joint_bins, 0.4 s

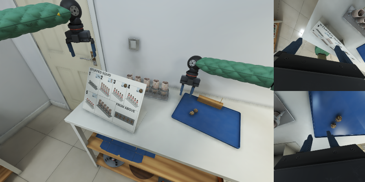R joints 86 54 -95 96 104 -89 -117, 755 -324 119, -30 13 -94, -38 -93 -1, 48. L joints 105 51 -93 97 -80 97 -133, 806 298 375, 0 0 -100, 0 -100 0, 110. Torso joints 733. Base. Camera 151 0 643, 77 0 -63, 0 -100 0

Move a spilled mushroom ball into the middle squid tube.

120 136 120 108 165 104 100 105 129 128 128 128 129 129 128 255 125 128 128 128
